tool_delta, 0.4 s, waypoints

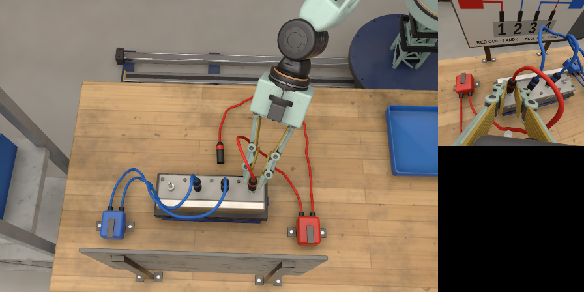R 81 1039 321, -26 71 -66, -93 0 37, 20. Camera 1184, -1 93 36, 100 1 0

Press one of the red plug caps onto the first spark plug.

R483499517500500500480
